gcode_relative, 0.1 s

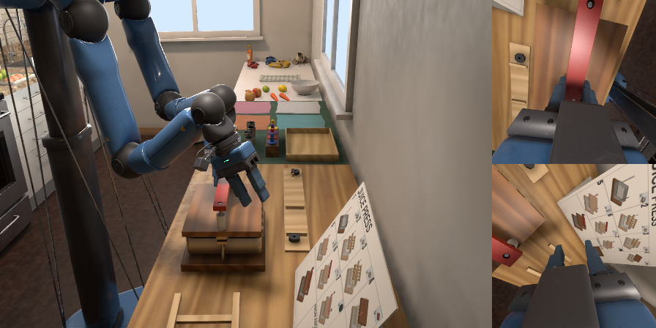R 489 -434 245, 44 -16 -88, 78 -42 46, 42. L 403 -244 195, 0 -20 -98, -100 0 0, 31. Base. Camera 512 -1317 709, -4 92 -40, 100 3 -3

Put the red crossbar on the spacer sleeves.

T2 G91 G1 X0.0 Y0.0 Z-1.0 A0.0 B0.0 C0.0 S0.0
